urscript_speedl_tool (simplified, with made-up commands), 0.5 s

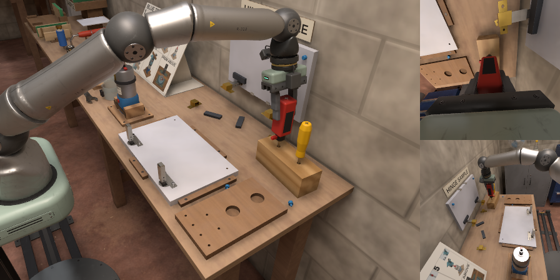R 204 442 742, 11 98 -18, 87 -1 48, 42. Camera 624, 1 58 81, 100 -1 0

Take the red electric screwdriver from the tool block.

speedl(in_tool([-0.010, 0.001, -0.047, 0.00, 0.00, 0.00]), a=5)
rq_move(181)
